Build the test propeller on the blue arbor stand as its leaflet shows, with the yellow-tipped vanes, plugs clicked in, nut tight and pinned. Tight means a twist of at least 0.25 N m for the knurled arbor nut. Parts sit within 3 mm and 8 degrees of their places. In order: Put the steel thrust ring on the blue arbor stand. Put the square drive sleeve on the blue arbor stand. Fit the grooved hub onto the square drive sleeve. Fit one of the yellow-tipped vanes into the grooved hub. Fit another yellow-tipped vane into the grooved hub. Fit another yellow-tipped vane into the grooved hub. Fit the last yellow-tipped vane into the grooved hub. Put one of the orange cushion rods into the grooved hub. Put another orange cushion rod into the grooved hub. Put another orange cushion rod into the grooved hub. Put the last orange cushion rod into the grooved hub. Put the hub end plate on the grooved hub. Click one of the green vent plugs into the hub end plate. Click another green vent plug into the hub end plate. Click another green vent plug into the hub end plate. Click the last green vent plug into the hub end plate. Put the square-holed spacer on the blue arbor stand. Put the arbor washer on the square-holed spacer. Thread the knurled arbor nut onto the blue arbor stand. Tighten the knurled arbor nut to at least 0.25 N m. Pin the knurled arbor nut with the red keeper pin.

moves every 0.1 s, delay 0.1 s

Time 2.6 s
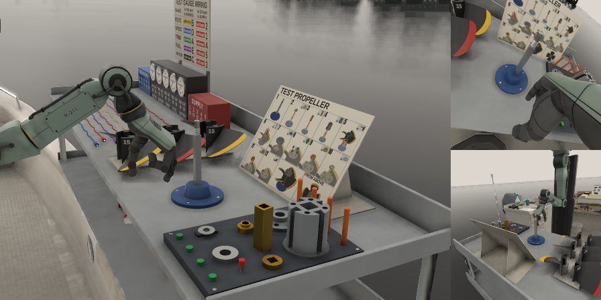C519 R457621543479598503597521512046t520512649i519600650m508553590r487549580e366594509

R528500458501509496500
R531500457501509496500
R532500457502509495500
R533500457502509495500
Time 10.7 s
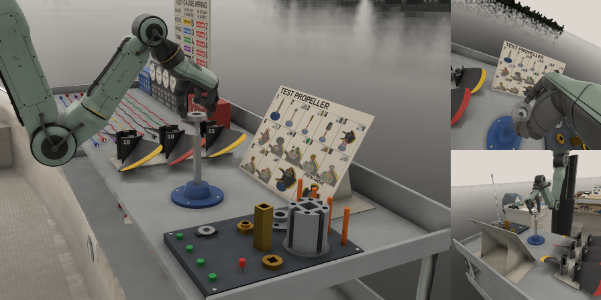C519 R486586569496597522598500519033t519519649i520587650m508554575r486551568e404592523

hold
R500504500500500501500
R501509500500500502500
R501514500
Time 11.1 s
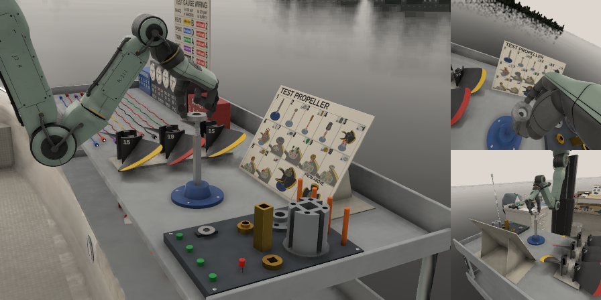C519 R485586569495597522598501519032t520520649i519588650m508554575r486552568e403592523

R500516500
R499514500
R500510500
R500508500
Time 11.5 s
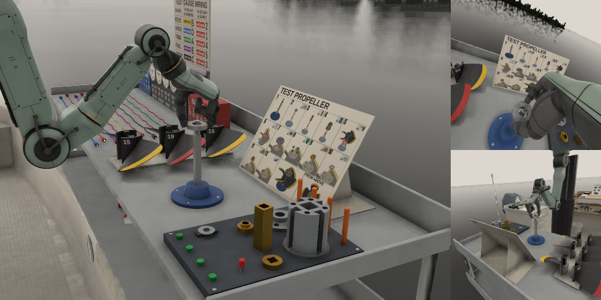C519 R486593569494597522598502519032t520520649i519588650m508554575r486552568e400593521

R500507500
R500507500
R500508500
R499508499
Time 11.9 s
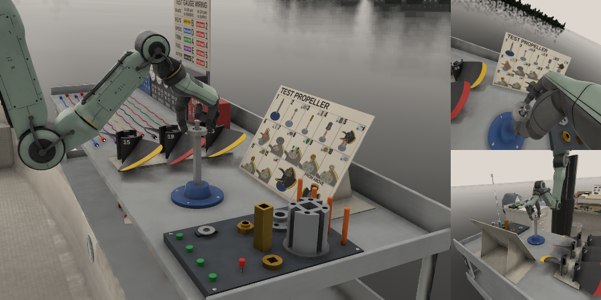C519 R486597569494597522598502519032t520520649i519588650m508554575r486552568e397594521

R499507500
R500506500
R500504500
R500502500
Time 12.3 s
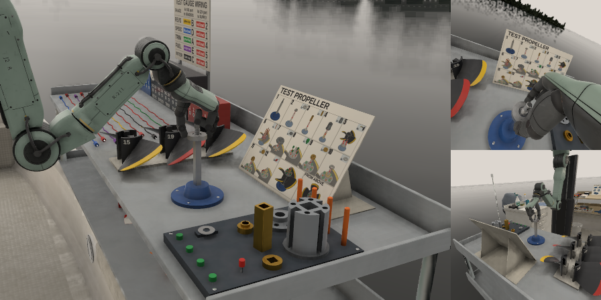C519 R486600569494597522598502519032t520520649i519588650m508554575r486552568e395594520

hold
hold
hold
Rt500514498i502486497
hold
